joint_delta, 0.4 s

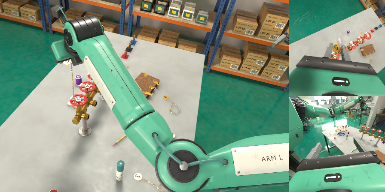R joints 28 21 -15 121 -75 80 -44, 442 -41 420, -19 97 -15, 97 21 10, 110. L joints 60 62 -33 67 -113 69 -1, 733 670 384, 66 4 -75, 10 -99 3, 29. Torso joints 748. Camera 82 850 852, 59 -45 -67, -51 -85 13

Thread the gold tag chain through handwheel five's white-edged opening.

L484472468448490507474494
